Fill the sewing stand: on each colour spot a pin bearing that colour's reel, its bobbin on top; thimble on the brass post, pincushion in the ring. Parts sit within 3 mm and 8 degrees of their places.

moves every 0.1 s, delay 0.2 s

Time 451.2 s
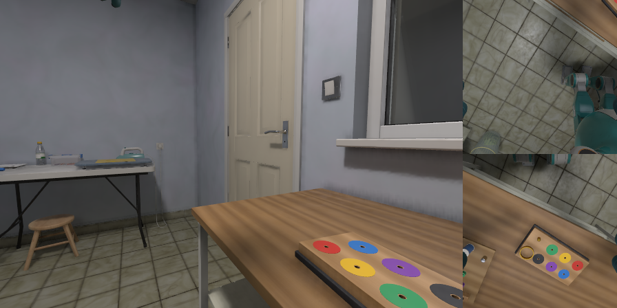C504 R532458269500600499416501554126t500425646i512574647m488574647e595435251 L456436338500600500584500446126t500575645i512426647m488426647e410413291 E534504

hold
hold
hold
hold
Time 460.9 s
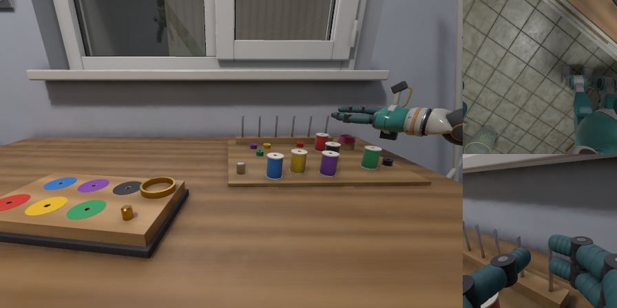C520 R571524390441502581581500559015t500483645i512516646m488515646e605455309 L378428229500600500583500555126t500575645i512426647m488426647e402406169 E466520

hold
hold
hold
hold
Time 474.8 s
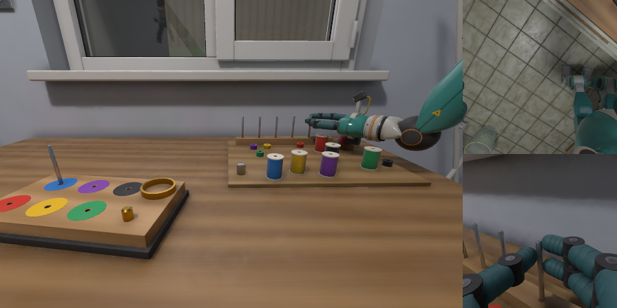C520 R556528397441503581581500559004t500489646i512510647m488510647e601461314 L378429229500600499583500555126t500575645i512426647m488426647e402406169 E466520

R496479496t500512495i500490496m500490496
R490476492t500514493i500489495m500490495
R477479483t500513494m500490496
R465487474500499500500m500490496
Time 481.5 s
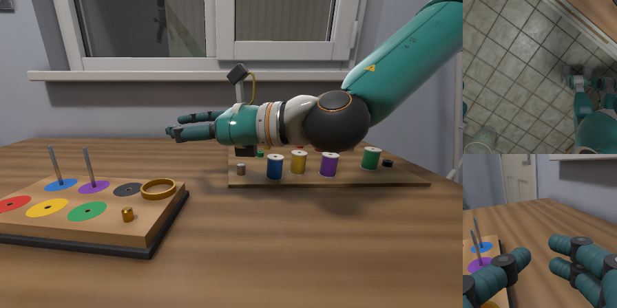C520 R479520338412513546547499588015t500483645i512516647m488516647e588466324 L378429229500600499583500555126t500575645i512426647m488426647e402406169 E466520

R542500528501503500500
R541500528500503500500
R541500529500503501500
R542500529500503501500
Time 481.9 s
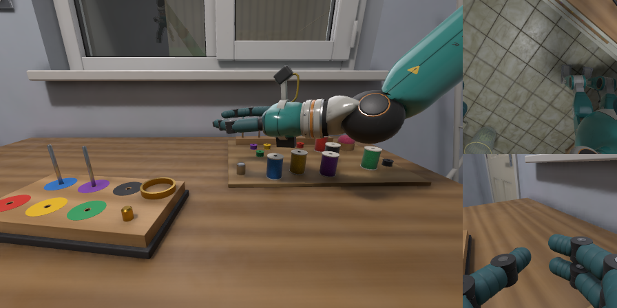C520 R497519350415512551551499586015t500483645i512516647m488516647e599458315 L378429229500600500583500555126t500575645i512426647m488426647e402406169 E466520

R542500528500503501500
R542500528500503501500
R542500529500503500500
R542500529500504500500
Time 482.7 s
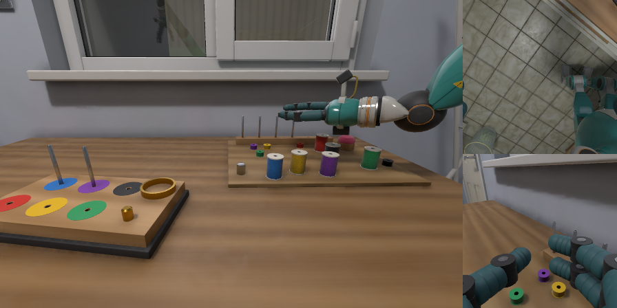C520 R534519376420509559559500580015t500483645i512516647m488516647e605451307 L378429229500600500583500555126t500575645i512426647m488426647e402406169 E466520

R534506534
R522509531
R508511525
R500508515e492509509
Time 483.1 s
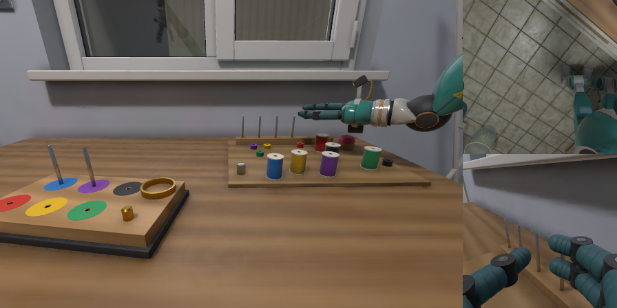C520 R548521390422508562562500578015t500483645i512516647m488516647e604456310 L378429229500600500583500555126t500575645i512426647m488426647e402406169 E466520

hold
hold
R500501499
hold
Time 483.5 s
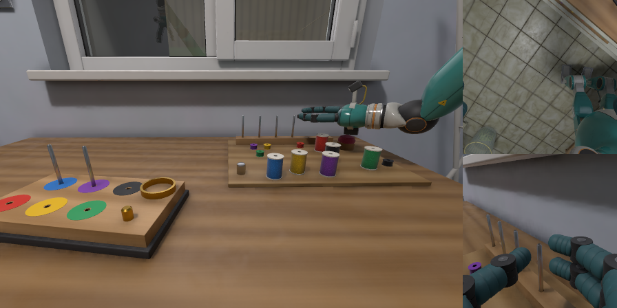C520 R548523393422508563563500578015t500483645i512516647m488516647e602458313 L378429229500600499583500555126t500575645i512426647m488426647e402406169 E466520

R496504503
R490507507
R488509509
R489509509
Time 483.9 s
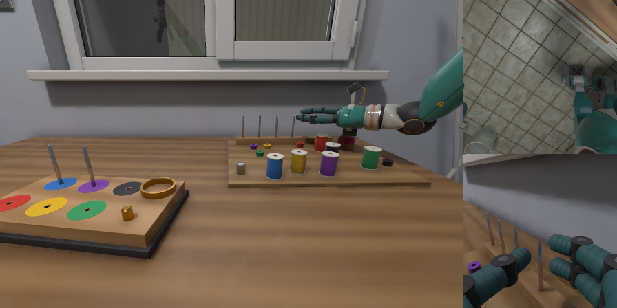C520 R546525395422508563563500578015t500483645i512516647m488516647e601460314 L378429229500600499583500555126t500575645i512426647m488426647e402406169 E466520

R492507506
hold
hold
hold
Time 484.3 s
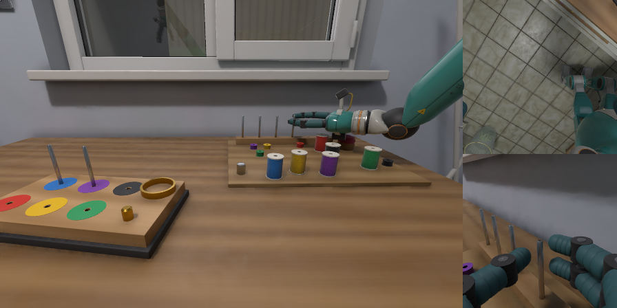C520 R543527397422508563563500578015t500483645i512516647m488516647e599463316 L378429229500600499583500555126t500575645i512426647m488426647e402406169 E466520

hold
Rt500504500i500495500m500495500
hold
Rt500504500i500495500m500495500
Ri500498499m500499499
Rt500506498i500495498m500495498
Rt500501500i500499500m500499500
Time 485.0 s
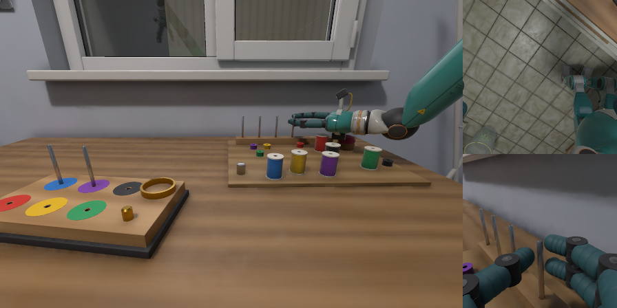C520 R543527397422508563563500578007t500487645i512511647m488511647e599463316 L378429229500600499583500555126t500575645i512426647m488426647e402406169 E466520

Rt500505498i500496499m500496499
Rt500509496i500492497m500493497
R500499500t500511495i500491496m500491496
R500493500i500491496
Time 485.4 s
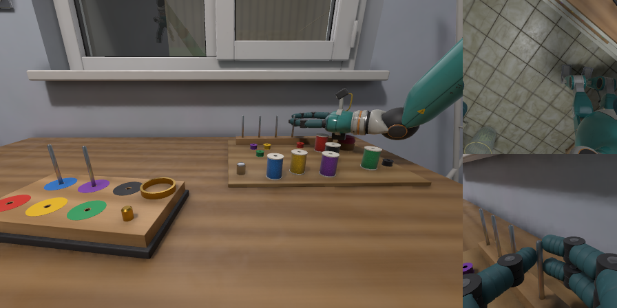C520 R543527397422508563563500578003t500490645i512509646m488509646e599463316 L378429229500600499583500555126t500575645i512426647m488426647e402406169 E466520

R499485499t500511495m500491496
R495479496m500491497
R490476490
R479481478
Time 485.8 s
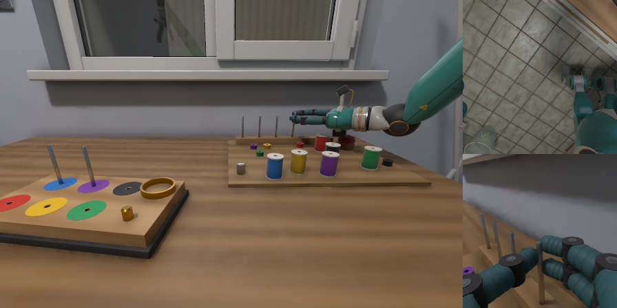C520 R543523397423508563563500578000t500491644i512508645m488509645e600459314 L378429229500600499583500555126t500575645i512426647m488426647e402406169 E466520

R468488468500498499500
R463493463500493500500
R464497462500488500500
R464499462500488500500
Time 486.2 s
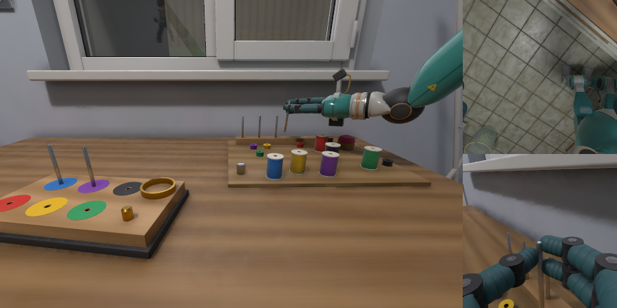C520 R532516386421508561561500579000t500491644i512508645m488508646e603453310 L378429229500600499583500555126t500575645i512426647m488426647e402406169 E466520

R463501463500490500500
R462501462500491500500
R463501462500491500500
R463501461500492501500
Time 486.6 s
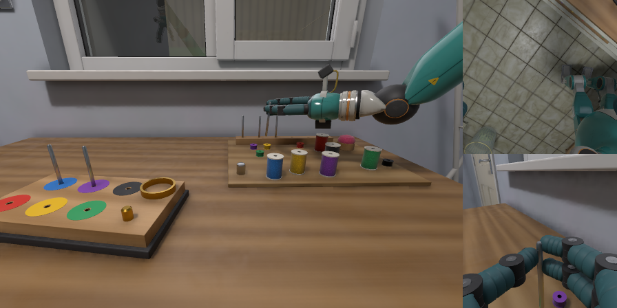C520 R516516370413508548548500588000t500491644i512508645m488508646e603453311 L378429229500600499583500555126t500575645i512426647m488426647e402406169 E466520

R462501461500492501500e491506510
R463501462500492500500
R462500462500492500500
R463502462500492500500
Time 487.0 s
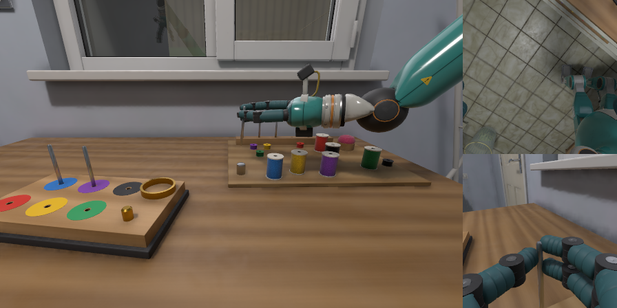C520 R499516352407508537537500593000t500491644i512508645m488508646e600456314 L378428229500600499583500555126t500575645i512426647m488426647e402406169 E466520

R463502463500491500500
R462502463500489500500
R461502464500488500500e477515517
R461503466500492500500t500510496m500490496
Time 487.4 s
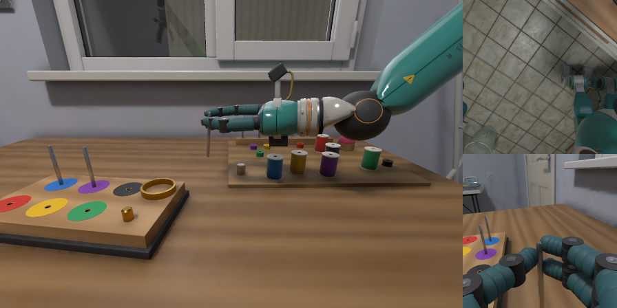C520 R483517336403508525525500597000t500491644i512508645m488508646e593463320 L378429229500600499583500555126t500575645i512426647m488426647e402406169 E466520

R461505468
R467507477
R475507486
R487504494
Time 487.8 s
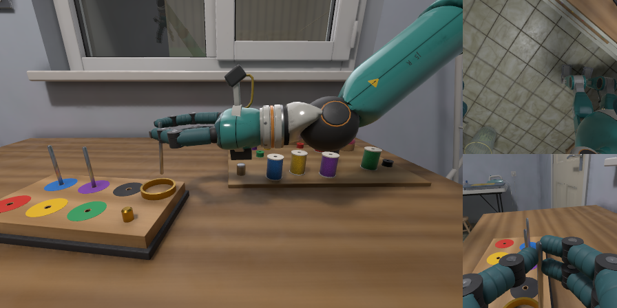C520 R466519321402508515515500599000t500491645i512508645m488508646e581472328 L378429229500600499583500555126t500575645i512426647m488426647e402406169 E466520

hold
hold
hold
hold
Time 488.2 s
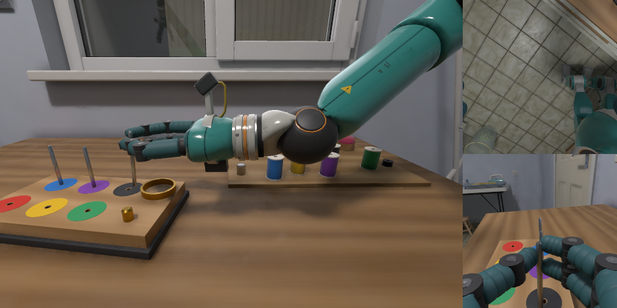C520 R461521319402508516516500599000t500490645i512508645m488508646e578475329 L378429229500600499583500555126t500575645i512426647m488426647e402406169 E466520

R496501502500500497500
R492502504501500494500
R492502503
R493501502
R494502500
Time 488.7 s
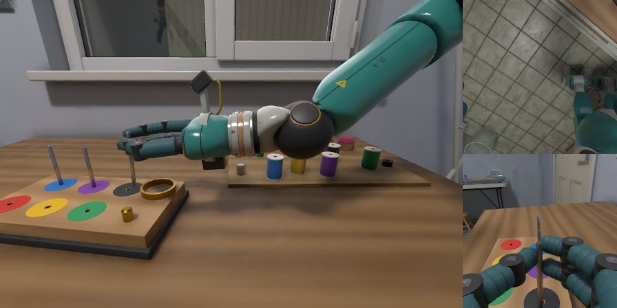C520 R458521320402513516515498599000t500490645i512508645m488508646e576473330 L378429229500600499583500555126t500575645i512426647m488426647e402406169 E466520

R495503500e493500503
R497504500
R497505500
R499505500
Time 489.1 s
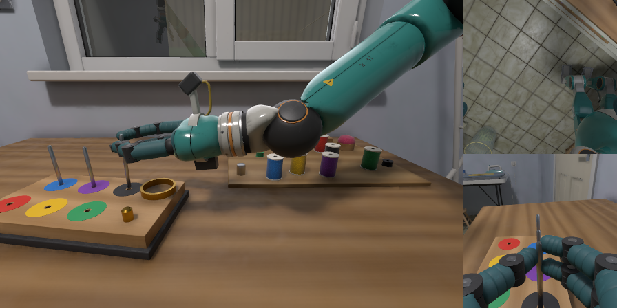C520 R456522320402513515515498599000t500490645i512508645m488508646e573474331 L378429229500600499583500555126t500575645i512426647m488426647e402406169 E466520

R500503501
hold
R500500500
hold
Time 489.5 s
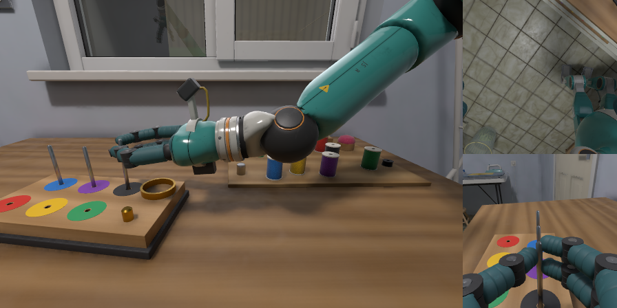C520 R456524320402513516515498599000t500490645i512508645m488508646e572475331 L378429229500600499583500555126t500575645i512426647m488426647e402406169 E466520

hold
R500505500501500498500
R499510499501500496500t500508497i500494498m500493497
R499508499t500503499i500498499m500498499
R499504500t500499500i500501500m500501500
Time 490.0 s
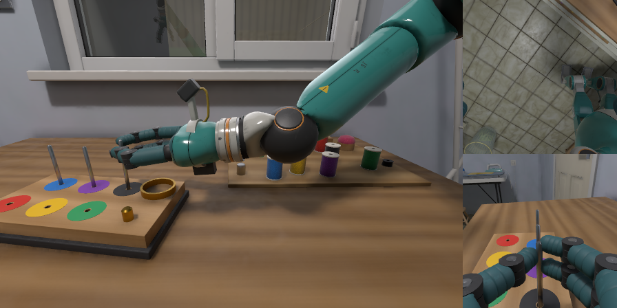C520 R456525320402515516515497599000t500490645i512508645m488508646e572475331 L378429229500600499583500555126t500575645i512426647m488426647e402406169 E466520

R500502500t500498500i500502500m500502500
Rt500497500i500503500m500503500
Rt500496500i500504500m500504500
Rm500504500
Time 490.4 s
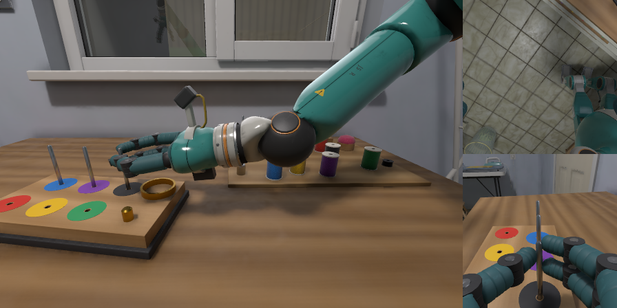C520 R455527320403517516515497599005t500488645i512510646m488509646e571476331 L378429229500600499583500555126t500575645i512426647m488426647e402406169 E466520

Rt500497500i500503500m500504500
R503498501i500503500
R515491504m500502500
R528485508i500502501m500502501
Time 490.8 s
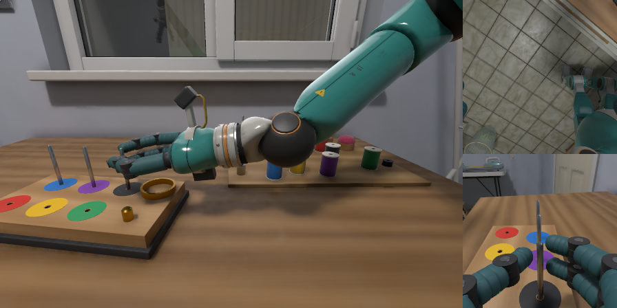C520 R456527320403517516515497599012t500484645i512514646m488514646e572475331 L378429229500600499583500555126t500575645i512426647m488426647e402406169 E466520

R537485517
R539488523500501500500t500499500
R532493521500507500500
R523495516501514501500
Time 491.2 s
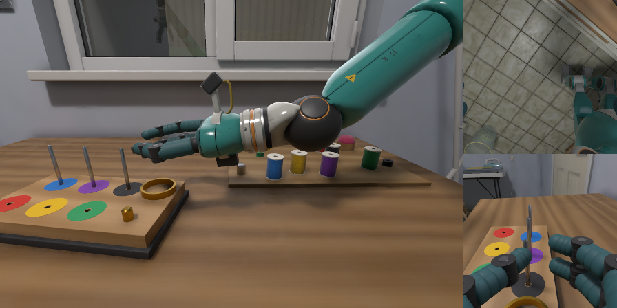C520 R468522325403517516516497599015t500484645i512516647m488516647e587466325 L378429229500600500583500555126t500575645i512426647m488426647e402406169 E466520

R520497515501518502500
R521498517501519502500
R524499521501519502500
R526499524500518501500e504495497
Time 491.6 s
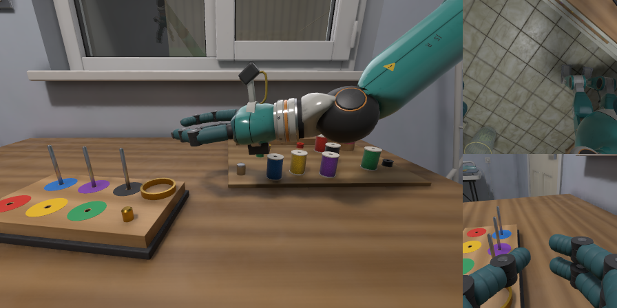C520 R479520333408515536536496593016t500483645i512516647m488516647e592464322 L378429229500600499583500555126t500575645i512426647m488426647e402406169 E466520

R529499527500518501500
R531498530501519502500
R533499531501519502500
R534500532501518501500
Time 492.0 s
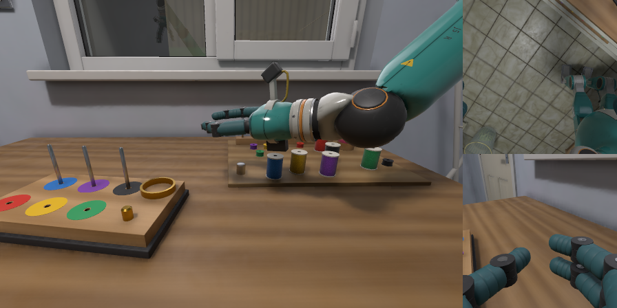C520 R492519345421513560560497580016t500483645i512516647m488516647e594462320 L378429229500600499583500555126t500575645i512426647m488426647e402406169 E466520

R533500533501518501500
R531499532501519502500
R528500528500519502500
R524500525500518501500
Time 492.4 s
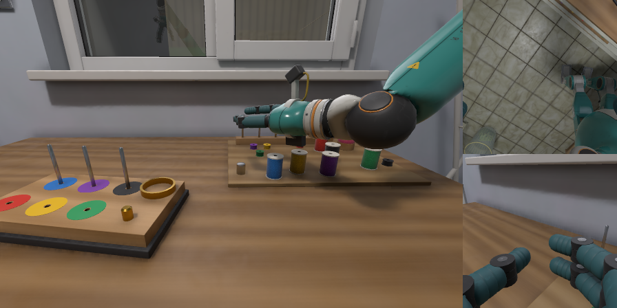C520 R507519359440511579580497560016t500483645i512516647m488516647e597461318 L378428229500600500583500555126t500575645i512426647m488426647e402406169 E466520

R520500523501518501500
R518501521501519502500
R516502519501518502500e487509510
R517502521501515501500e488504508
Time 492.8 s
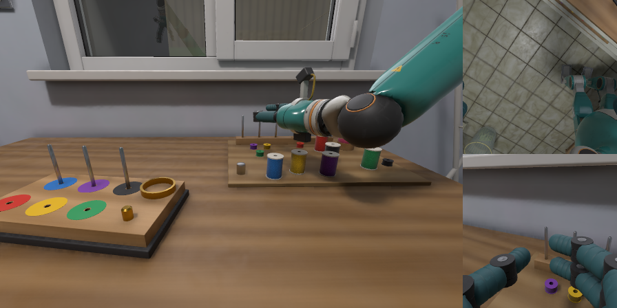C520 R518519370464509593593499537016t500483645i512516647m488516647e594464320 L378429229500600499583500555126t500575645i512426647m488426647e402406169 E466520

R522504530500509500500
R524507537
R518510533
R509510524
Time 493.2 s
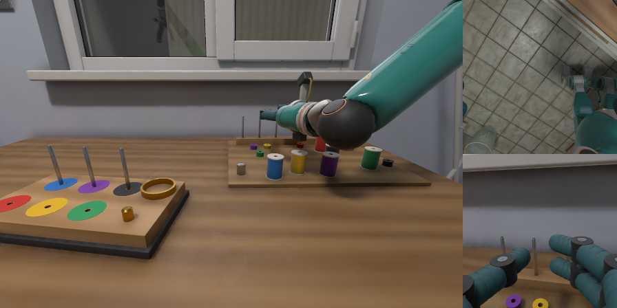C520 R527520382481508598598500519016t500483645i512516647m488516647e593464321 L378429229500600499583500555126t500575645i512426647m488426647e402406169 E466520

R503506512
hold
hold
hold
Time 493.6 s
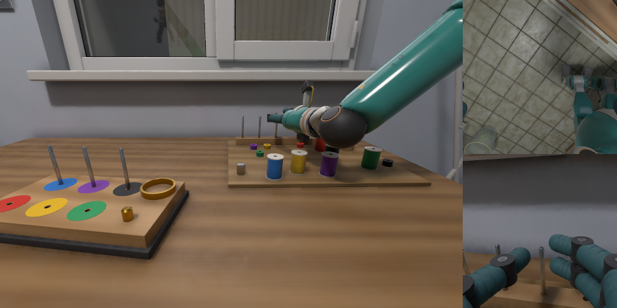C520 R531523391481508598598500519016t500483645i512516647m488516647e593465321 L378429229500600499583500555126t500575645i512426647m488426647e402406169 E466520

R499505506
R498509512
R498511513
R498510511
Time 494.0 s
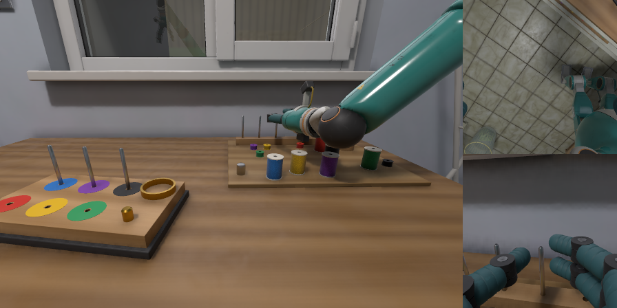C520 R530525392481508598598500519016t500483645i512516647m488516647e591466322 L378429229500600500583500555126t500575645i512426647m488426647e402406169 E466520

R499506506
hold
hold
Rt500503501i500495500m500495500
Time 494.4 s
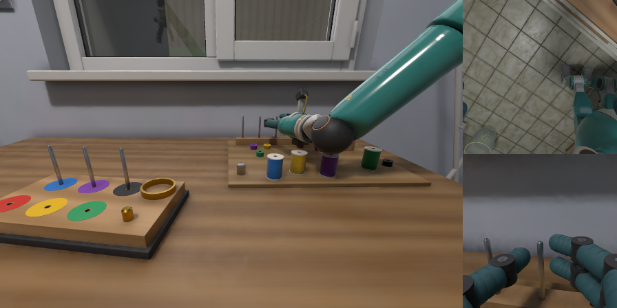C520 R530528396481508598598500519016t500483645i512516647m488516647e590468323 L378429229500600499583500555126t500575645i512426647m488426647e402406169 E466520

Rt500504501m500494500
Rt500505500i500494500m500494500
Rt500503499i500498499m500498499
Rt500507497i500495498m500495498
Rt500503499i500498499m500497499
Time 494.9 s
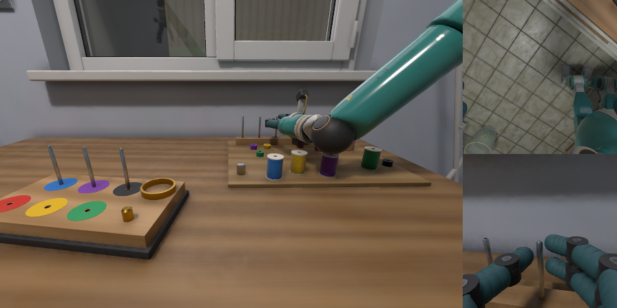C520 R530528396481508598598500519007t500487646i512511647m488511647e590468323 L378429229500600499583500555126t500575645i512426647m488426647e402406169 E466520

Rt500505498i500496499m500495499
Rt500508497i500493498m500493498
R500499500t500511495i500491496m500491496
R500493500t500512495m500491496
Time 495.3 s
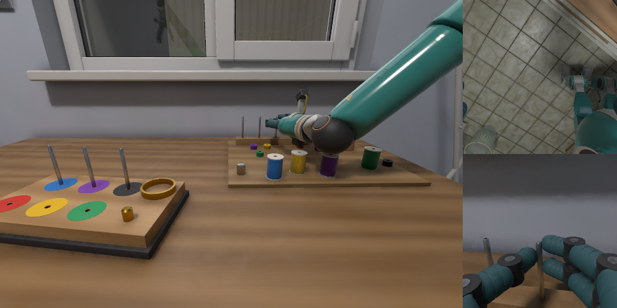C520 R530528396481508598598500519002t500490645i512509646m488509646e590468323 L378429229500600499583500555126t500575645i512426647m488426647e402406169 E466520

R499486500i500491497m500490496
R499476500i500491497
R497467499
R492460495i500491496
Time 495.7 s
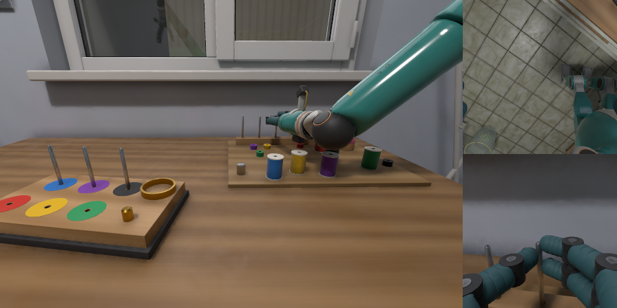C520 R530524396481508598598500519000t500491644i512508646m488508646e592465322 L378429229500600499583500555126t500575645i512426647m488426647e402406169 E466520

R484457491
R478465487500498500500
R475477485501495500500
R475487485501492500500
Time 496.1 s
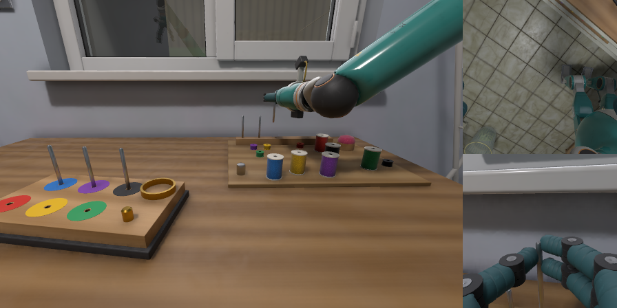C520 R525507393480508598598500520000t500490645i512508646m488508646e595457319 L378429229500600499583500555126t500575645i512426647m488426647e402406169 E466520

R475494485500489500500
R469498481500488500500
R461499476500488500500e489504508
R457500473500489500500e483507512
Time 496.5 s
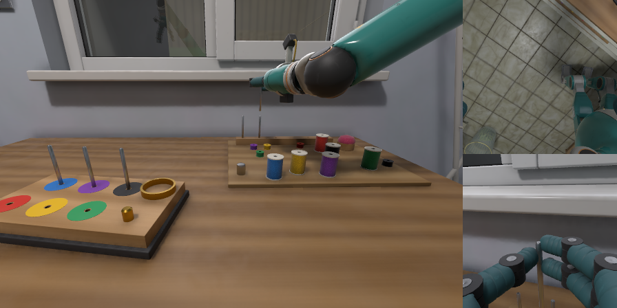C520 R513502386468508594595500532000t500490645i512508646m488508646e594457319 L378429229500600499583500555126t500575645i512426647m488426647e402406169 E466520

R457500472500489500500e483508512
R458500471500488500500e483509511
R458499471500488500500e482509511
R458500470500488500500e480510511
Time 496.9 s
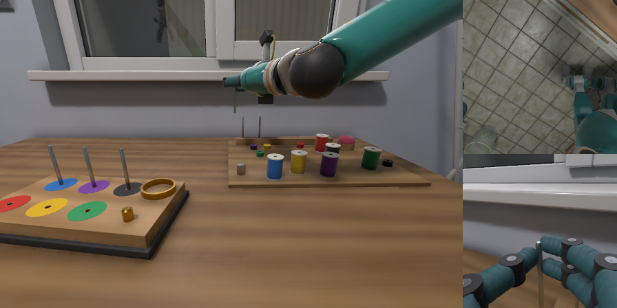C520 R494502374452508587588500548000t500490645i512508646m488508646e587460324 L378429229500600499583500555126t500575645i512426647m488426647e402406169 E466520

R459500469500488501500e478511511
R460501468500488501500e476509511
R461501467500488500500
R461498466500489500500
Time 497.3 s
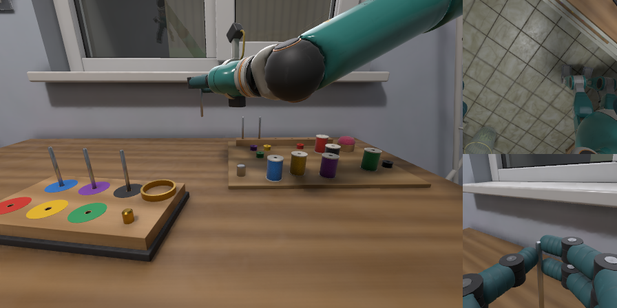C520 R484501360436508576577500564000t500490645i512508646m488508646e586464331 L389429226500600499582500557126t500575645i512426647m488426647e414406167 E466520

R462500466499489500500
R462500465500488500500
R463500464500488500500
R464500463500488500500
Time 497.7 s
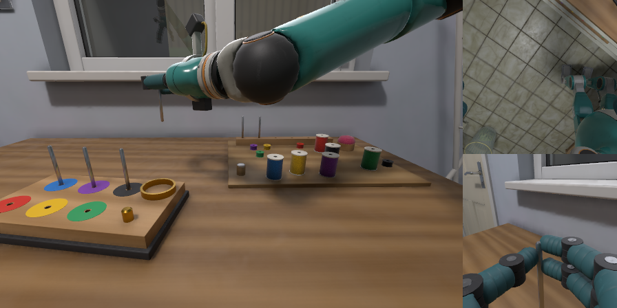C520 R458502346425508566566500575000t500490645i512508646m488508646e565469333 L378429229500600499583500555126t500575645i512426647m488426647e402406169 E466520

R465499463500488500500
R466500463500488500500e464499503
R468501465500488500500e463492502
R473501471500489500500
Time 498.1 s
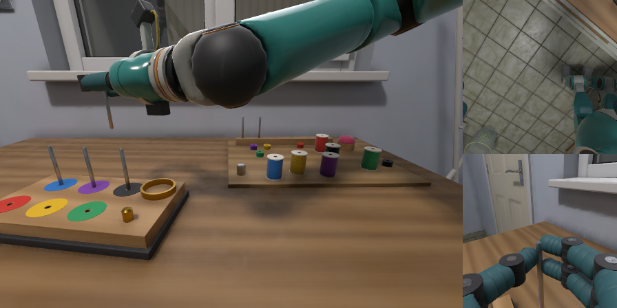C520 R442501329415508551552500586000t500490645i512508646m488508646e551472335 L378429229500600499583500555126t500575645i512426647m488426647e402406169 E466520

R480503477500489500500
R483507480500491500500
R483514480499493500500e479505498
R483526480499496500500e471510496
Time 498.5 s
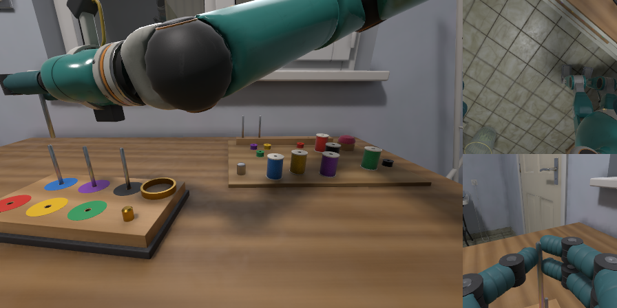C520 R431502317407508537537500593000t500490645i512508646m488508646e542472336 L378429229500600499583500555126t500575645i512426647m488426647e402406169 E466520

R484536482e471522494
R490536487
R497527494
R500515499
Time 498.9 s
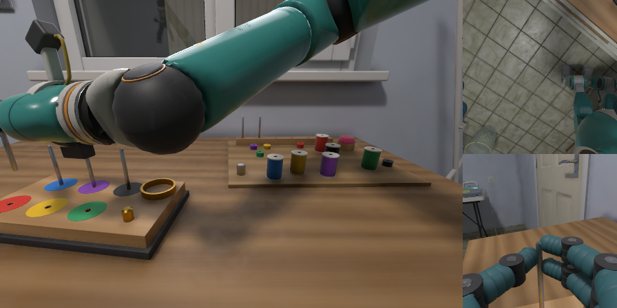C520 R424515309406508532532500595000t500490645i512508646m488508646e531480333 L378429229500600499583500555126t500575645i512426647m488426647e402406169 E466520

R500505500
hold
hold
R495503502
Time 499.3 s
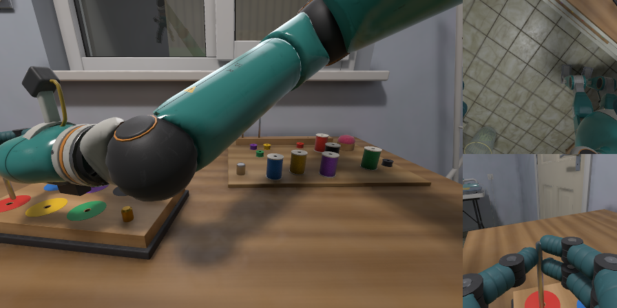C520 R423520308406508532533500595000t500490645i512508646m488508646e530483333 L378429229500600499583500555126t500575645i512426647m488426647e402406169 E466520

R490505504
R491506504
R494505502
R496505501
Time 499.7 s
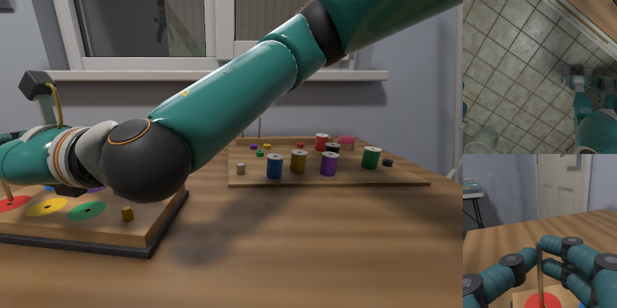C520 R421521309406508532532500595000t500490645i512508646m488508646e528484332 L378429229500600499583500555126t500575645i512426647m488426647e402406169 E466520

R497504501
R499504501
R500503500
hold
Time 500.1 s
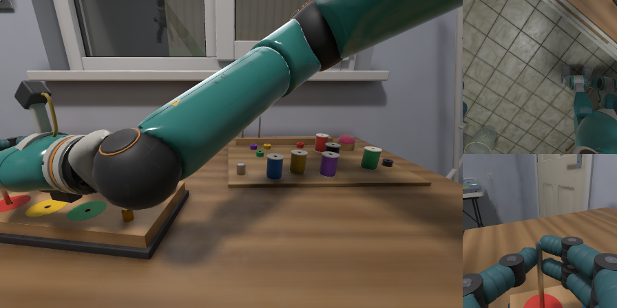C520 R419523310406508532533500595000t500490645i512508646m488508646e527485332 L378429229500600499583500555126t500575645i512426647m488426647e402406169 E466520

hold
hold
R500505500501500498500
R499510499501500497500t500508496i500493497m500493497
R499509499t500503499i500498499m500497499
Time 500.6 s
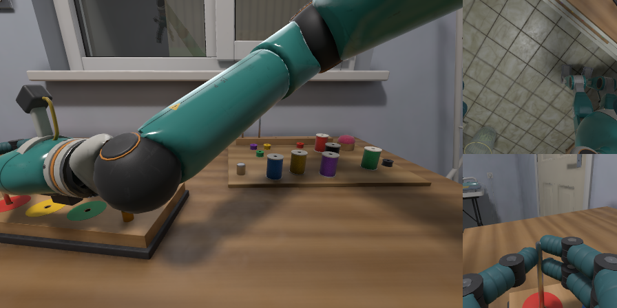C520 R419524309406508532533500595000t500490645i512508646m488508646e527486331 L378429229500600499583500555126t500575645i512426647m488426647e402406169 E466520

R500504500500500499500t500499500i500501500m500501500
Rt500498500i500502500m500502500
Rt500497500i500503500m500503500
Rt500496500i500504500m500504500
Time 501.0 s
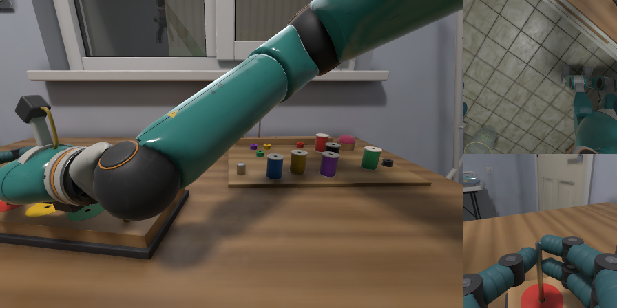C520 R419527309406510533533499595003t500489645i512509646m488509646e527486331 L378429229500600499583500555126t500575645i512426647m488426647e402406169 E466520

Rt500495500i500505500m500505500
Rt500497500m500505500
Ri500503500
hold
